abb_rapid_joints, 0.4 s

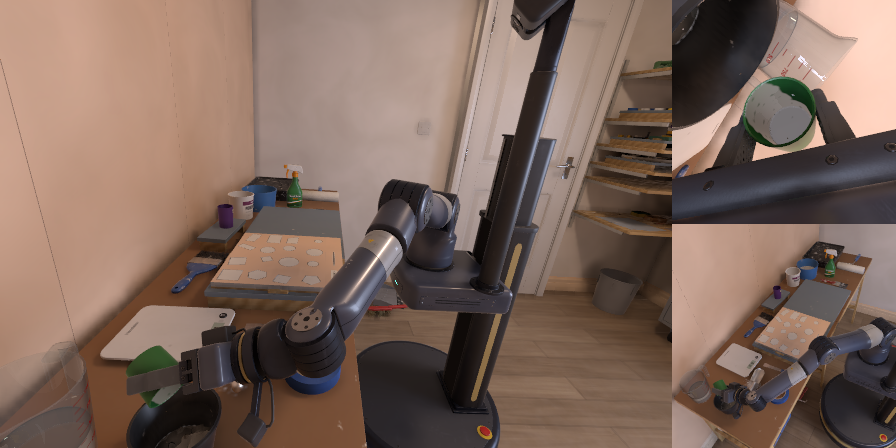R joints -59 80 24 -77 55 -47, 622 578 131, 94 1 -33, 19 79 59, 53. Torso joints 433. Base. Camera 410 901 484, -4 -94 -34, -100 2 7
MoveAbsJ [-58.6,80.2,24.3,-76.6,55.2,-46.8], vmax, fine, tool0;
g_MoveTo 53.4;
Set_torso [432.5];
Set_base [0.0,0.0,0.0];

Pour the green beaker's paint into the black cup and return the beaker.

MoveAbsJ [-55.5,76.0,25.1,-57.8,52.1,-36.3], vmax, fine, tool0;
g_MoveTo 49.1;
Set_base [0.0,-0.2,0.0];
